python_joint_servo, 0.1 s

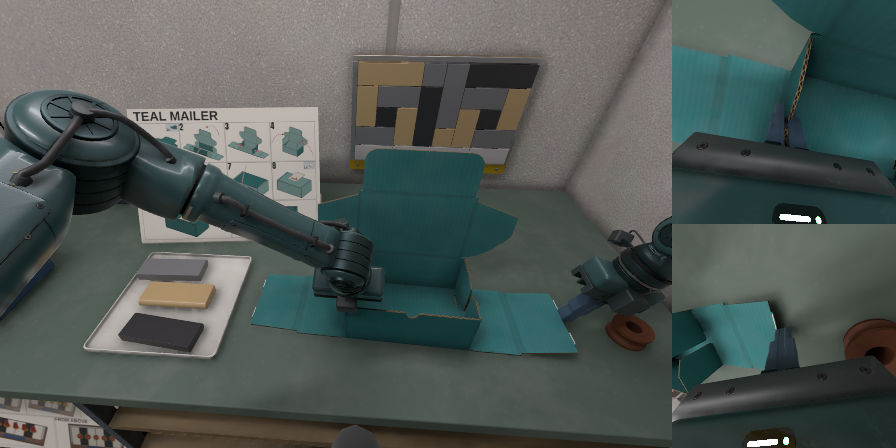R joints 88 66 -112 79 114 -59 7, 483 -395 894, 8 33 -94, -5 -94 -34, 0. L joints 98 6 -126 93 67 -53 97, 500 0 894, 42 -3 -91, -5 -100 0, 3. Torso joints 445. Base. Camera 113 4 1384, 77 4 -63, 5 -100 0
right.servo_j([1.531, 1.152, -1.948, 1.385, 1.997, -1.030, 0.115])
right.gripper.move(0.000)
left.servo_j([1.718, 0.106, -2.207, 1.625, 1.170, -0.930, 1.698])
left.gripper.move(0.003)
torso.move(0.445)
base.move(0.000, 0.000, 0.000)

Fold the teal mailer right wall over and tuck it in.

right.servo_j([1.465, 1.169, -1.863, 1.312, 2.208, -1.084, -0.055])
left.servo_j([1.705, 0.096, -2.214, 1.614, 1.151, -0.930, 1.719])
left.gripper.move(0.000)
